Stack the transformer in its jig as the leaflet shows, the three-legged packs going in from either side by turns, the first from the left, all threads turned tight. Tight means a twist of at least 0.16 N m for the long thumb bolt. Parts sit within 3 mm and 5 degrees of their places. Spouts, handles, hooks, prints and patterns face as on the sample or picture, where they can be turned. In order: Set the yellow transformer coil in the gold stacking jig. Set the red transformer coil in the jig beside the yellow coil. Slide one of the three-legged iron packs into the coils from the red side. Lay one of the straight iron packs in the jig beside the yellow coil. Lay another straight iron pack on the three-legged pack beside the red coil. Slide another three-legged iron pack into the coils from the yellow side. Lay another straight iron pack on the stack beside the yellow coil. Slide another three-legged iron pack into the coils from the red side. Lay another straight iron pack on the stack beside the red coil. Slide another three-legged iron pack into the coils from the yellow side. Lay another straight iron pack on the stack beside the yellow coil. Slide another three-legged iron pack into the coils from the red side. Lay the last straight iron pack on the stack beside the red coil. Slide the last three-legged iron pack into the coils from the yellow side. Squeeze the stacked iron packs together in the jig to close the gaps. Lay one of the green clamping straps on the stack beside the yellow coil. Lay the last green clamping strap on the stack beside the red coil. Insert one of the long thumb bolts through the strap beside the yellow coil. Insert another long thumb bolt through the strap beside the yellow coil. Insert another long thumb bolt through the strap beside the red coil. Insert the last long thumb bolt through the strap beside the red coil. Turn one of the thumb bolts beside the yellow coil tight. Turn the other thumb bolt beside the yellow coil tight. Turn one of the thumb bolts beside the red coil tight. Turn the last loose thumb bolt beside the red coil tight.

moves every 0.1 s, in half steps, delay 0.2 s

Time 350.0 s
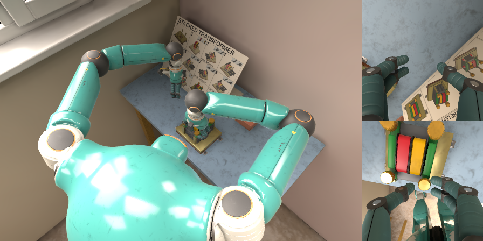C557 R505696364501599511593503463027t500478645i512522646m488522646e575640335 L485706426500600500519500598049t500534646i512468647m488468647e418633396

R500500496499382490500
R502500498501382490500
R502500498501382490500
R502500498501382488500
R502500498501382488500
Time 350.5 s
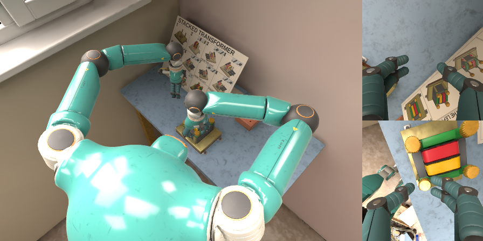C557 R505696363500599510574493567027t500478645i512522646m488522646e576635334 L485706426500600500519500598049t500534646i512468647m488468647e418633396

R502500498499382488500
R502500500499382488500
R504500502501382490500
R504500502501382490500t500501500i500499500m500499500
R502500502499382488500t500503500i500497500m500498500
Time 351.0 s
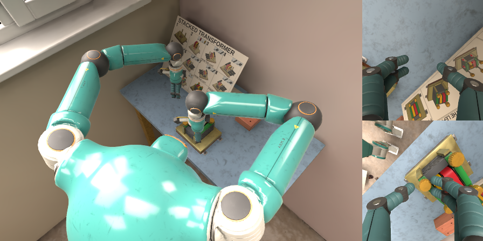C557 R505696363501599510483490598027t500478645i512522646m488522646e576632335 L485706426500600500519500598049t500534646i512468647m488468647e418633396

R502500502499392488500
R500500500500434494500t500504500i500496500m500496500
R500502500t500504500i500496500
R500502500500500500500t500504500i500496500m500496500
R500502500500514502500t500504500i500496500m500496500
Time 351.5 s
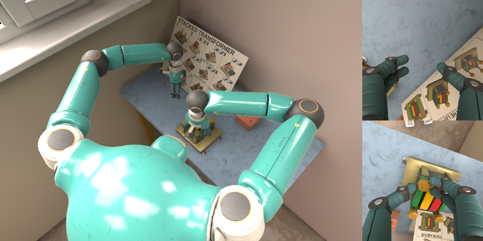C557 R506696363501599511409496542021t500481645i512518646m488519646e576629334 L485706426500600500519500598049t500534646i512468647m488468647e418633396

R500500498500554506500t500499500i500496500m500501500e500498500
R500500498500596508500i500498500
R498502498499614510500t500505498i500497499m500496499
R498500500501618512500t500511496i500493497m500490497
R500500500501620512500t500515494i500490496m500486496
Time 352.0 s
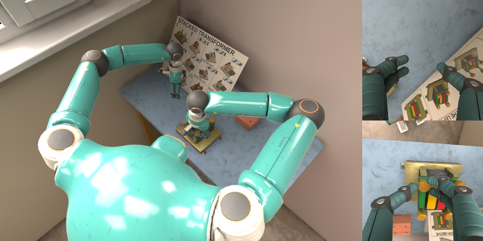C557 R506696363501599510432493573018t500483645i512515647m488519647e576630335 L485706426500600500519500598049t500534646i512468647m488468647e418633396

R500500500499620510500
R502500500499618510500
R502500500499618510500
R502500498499620512500
R502500498499620512500
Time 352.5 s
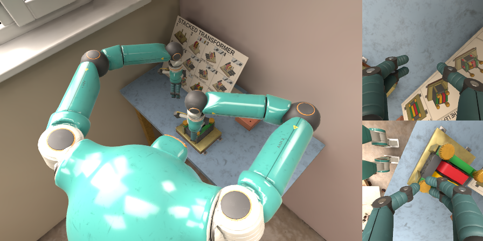C557 R505697363501599511536490593012t500487644i512512646m488519647e576634335 L485706426500600500519500598049t500534646i512468647m488468647e418633396

R502500498499618512500
R502500496499618512500e500510498
R502500496499618512500
R500500496499618512500
R498500496499618512500
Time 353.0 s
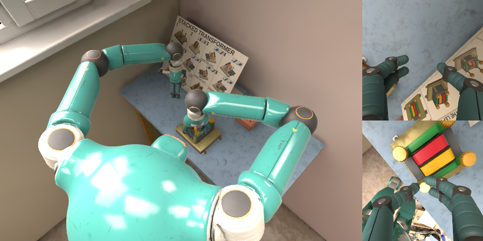C557 R505696365501599511600500497012t500486644i512512646m488518646e576639334 L485706426500600500519500598049t500534646i512468647m488468647e418633396

R498500496499618512500
R498500496499618512500
R496500496499618512500
R496500496499618514500
R496500498501618514500
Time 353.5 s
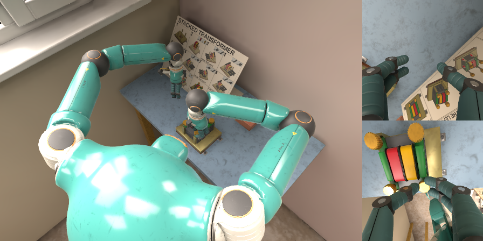C557 R506696365501599511541509409011t500486644i512511645m488517646e575644334 L485706426500600500519500598049t500534646i512468647m488468647e418633396

R496500498501618512500
R496500498499618512500
R496500500499618512500
R496500500501620512500
R496500500501620512500
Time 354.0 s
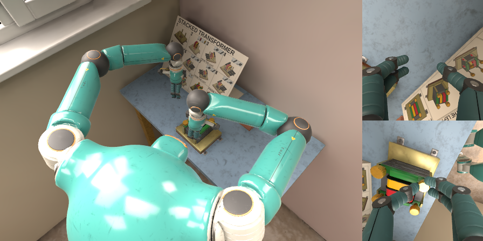C557 R507696364501599510445509417011t500486644i512511645m488517646e575649333 L485706426500600500519500598049t500534646i512468647m488468647e418633396

R496500502501610512500t500512495i500494498
R498500502502568508500t500508497i500498499m500492497
R498500504502526504500t500503499i500501500m500496498
hold
hold
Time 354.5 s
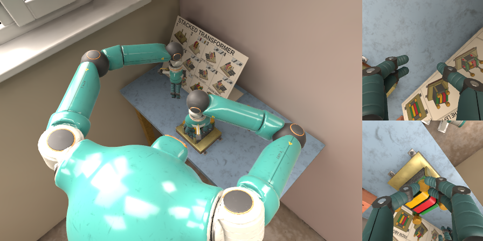C557 R506696363501599510400501499010t500487644i512511646m488517646e574656332 L485706426500600500519500598049t500534646i512468647m488468647e418633396

R498502504500494500500t500502500m500497500
R498500504500492500500t500501500m500499500
R498500504500492500500t500499500i500501500m500501500
R500498504502484498500t500498500i500502500m500502500
R500498504502444494500t500497500i500504500m500504500
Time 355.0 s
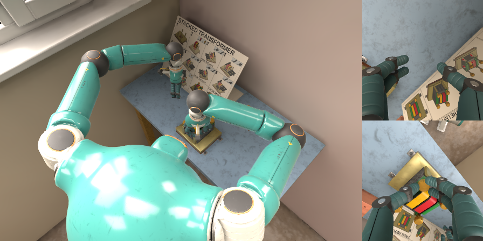C557 R506696363501599510400501498012t500486645i512512646m488517647e574656332 L485706426500600500519500598049t500534646i512468647m488468647e418633396

R498500504500402492500t500496500i500505500m500505500
R498500504499384490500m500502500
R498500502499382488500
R498500502501382488500t500498500i500503500
R498500502501382488500t500497501i500503501
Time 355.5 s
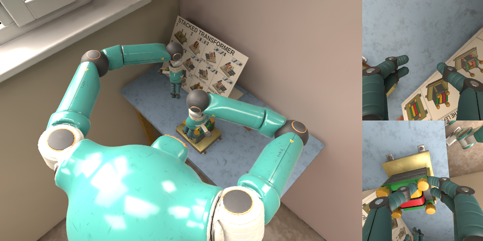C557 R506696364501599510427508432021t500481644i512517646m488522646e575650333 L485706426500600500519500598049t500534646i512468647m488468647e418633396

R498500500501382488500i500503501
R498500500501382490500
R498500498499382490500t500498500
R498500498499382488500t500499500i500501500m500501500
R498500498501382488500
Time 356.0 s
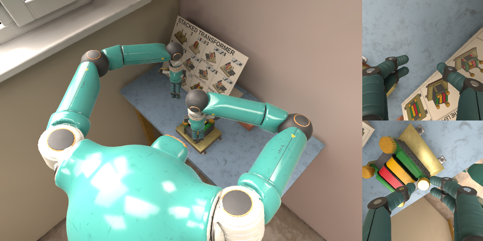C557 R505696364500599511530510405025t500478645i512521647m488521646e576644334 L485706426500600500519500598049t500534646i512468647m488468647e418633396

R498500500501382488500
R498500498501382488500e500474502
R500500496499382490500
R500500496499382490500
R500502498501382488500
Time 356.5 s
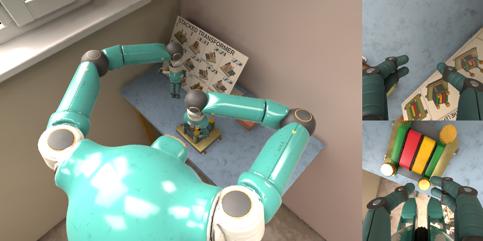C557 R505696364501599511599501485027t500478645i512521647m488522646e576638334 L485706426500600500519500598049t500534646i512468647m488468647e418633396

R500500498501382488500
R502500498499382488500
R504500498499382490500
R504500498501382490500
R502500498501382490500
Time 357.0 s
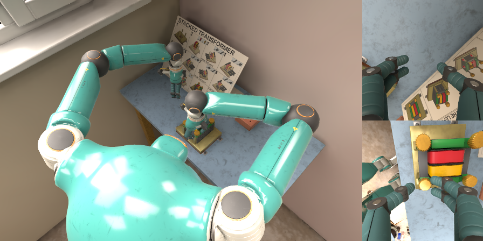C557 R505696363501599510557491582027t500478645i512521647m488522646e576634334 L485706426500600500519500598049t500534646i512468647m488468647e418633396

R502500500499382488500
R502500502499384488500
R502500502501382488500
R502500502501382490500t500503499i500497499m500497499
R502500502501390490500t500503500i500497500m500497500e500482500
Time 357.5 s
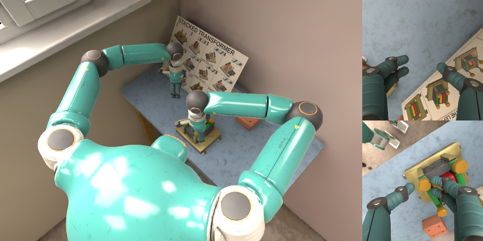C557 R506696363501599510452491587027t500478645i512521647m488522646e576631334 L485706426500600500519500598049t500534646i512468647m488468647e418633396

R502500502500434494500t500504500i500495500m500496500
R500502500t500503501m500496501
R500502498500502500500t500504500i500496500m500496500
R500502498500514500500t500504500i500495500m500495500
R500500498500552504500t500505500i500495500m500500499
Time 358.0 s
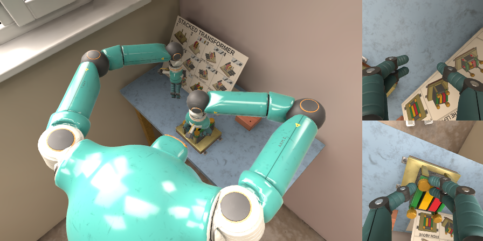C557 R506696363500599511410496542019t500482645i512517646m488518647e576629334 L485706426500600500519500598049t500534646i512468647m488468647e418633396

R500500498499594510500t500505500i500499500
R500502498499614512500t500504498i500497498m500494498
R498502500499618512500t500508496i500493497m500489497
R498500500499620510500t500509495i500489496m500486496
R498500500499620510500t500511495i500489496
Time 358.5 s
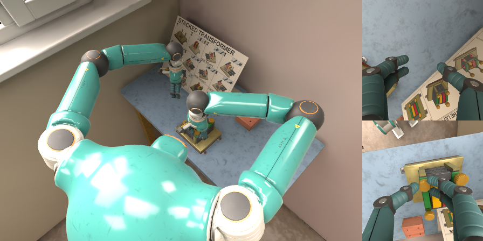C557 R506697363500599511460490591015t500486645i512516647m488519647e576632334 L485706426500600500519500598049t500534646i512468647m488468647e418633396

R500500500499618510500t500512495i500488496m500486496
R500500498501618512500m500487496
R500500498501620512500
R500502498499620512500e498510500
R500502498499618512500
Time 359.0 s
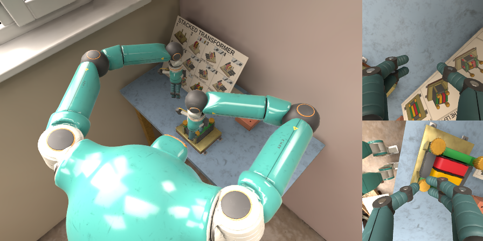C557 R505696364501599511565491575012t500486645i512514647m488517647e576636334 L485706426500600500519500598049t500534646i512468647m488468647e418633396

R500500498499618512500
R500500498499618512500
R500502498499618512500
R498500498499618512500i500492496m500490496
R498500498499618512500
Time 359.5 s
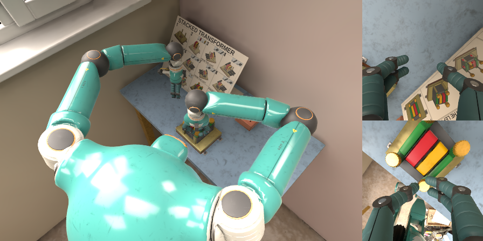C557 R505696364501599511597502475012t500485645i512512646m488516646e576640334 L485706426500600500519500598049t500534646i512468647m488468647e418633396

R498500498499618512500t500512494m500491497
R498500498501618514500t500508497i500497499m500495499
R498500498501618512500t500504498i500499500m500498500
R498500498499618512500
R498502498499618512500
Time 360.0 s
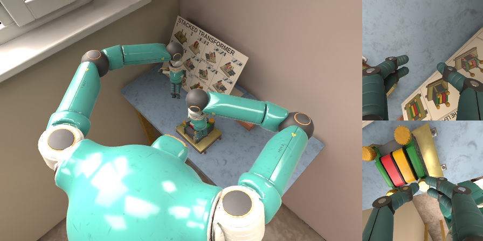C557 R506696364501599511519510402012t500486645i512513646m488516646e575646333 L485706426500600500519500598049t500534646i512468647m488468647e418633396

R498502500501618512500
R498500500501618512500
R500500498501620512500
R500502498501620512500
R498502500499610512500i500498499e496520496
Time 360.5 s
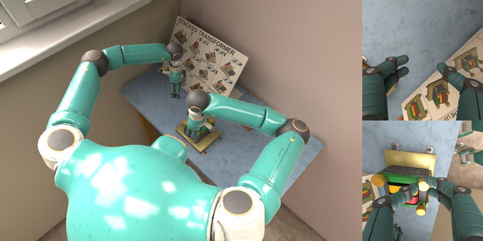C557 R506696364501599510420507440013t500485645i512513646m488516647e575653332 L485706426500600500519500598049t500534646i512468647m488468647e418633396

R498500500500568508500m500496499
R500500500500526502500
hold
hold
R500502502500496500500t500503499i500498499m500497499
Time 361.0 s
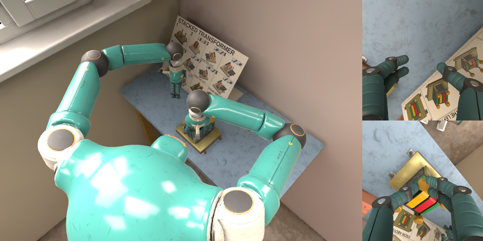C557 R506696363501599510400501501012t500485645i512513646m488516647e574656332 L485706426500600500519500598049t500534646i512468647m488468647e418633396

R500502502500492500500t500501500i500499500m500499500
R500500502500492500500t500499500i500501500m500501500
R500498502500484498500t500498500i500502500m500503500
R500498502500446494500t500496500i500504500m500504500
R500500502500404492500t500495500i500505500m500505500e510456507
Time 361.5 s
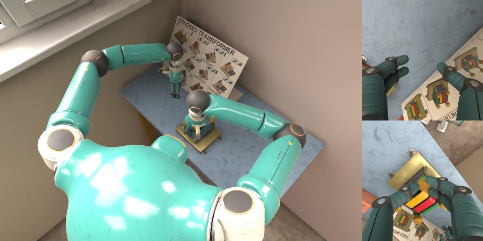C557 R506696364501599510400501496013t500485645i512514646m488516647e574655332 L485706426500600500519500598049t500534646i512468647m488468647e418633396

R500500502501386490500t500495500i500507500e512446507
R498500502501384488500i500505500
R498500500499382488500t500498501i500503500
R498500500499382488500
R498500500501382490500
